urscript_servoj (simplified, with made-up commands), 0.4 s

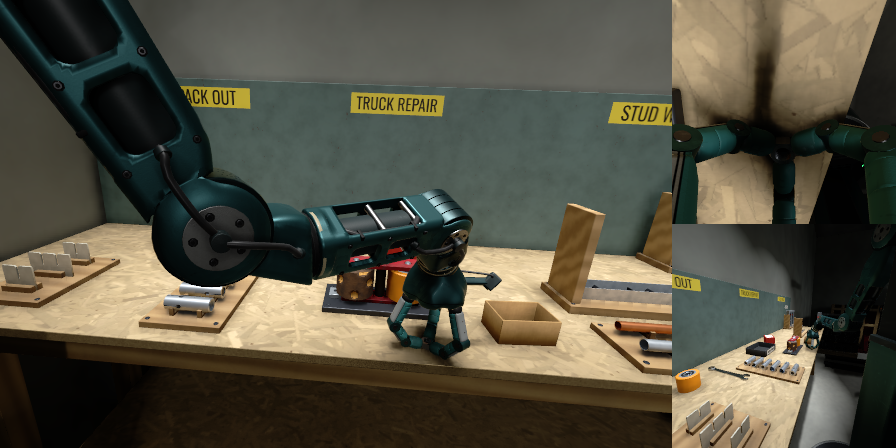R joints -13 20 73 27 -62 136, 526 145 -2, 0 0 -100, -63 -77 0, 16, tips 0 -17 136, 13 8 136, -14 8 137. Torso joints 726. Base. Camera 262 -258 335, 24 93 -28, 97 -23 4
servoj([-0.2221, 0.3441, 1.2757, 0.4648, -1.0811, 2.3717])
rq_move(228)
set_thumb([0.000, -0.017, 0.136])
set_index([0.013, 0.008, 0.136])
set_middle([-0.014, 0.008, 0.137])
set_torso([0.726])
set_base([0.000, 0.000, 0.0000])

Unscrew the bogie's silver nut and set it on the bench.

servoj([-0.2222, 0.3411, 1.3178, 0.4559, -1.1162, 2.3912])
rq_move(202)
set_thumb([0.000, -0.023, 0.136])
set_index([0.020, 0.011, 0.136])
set_middle([-0.022, 0.013, 0.136])
set_base([0.000, 0.000, 0.0002])
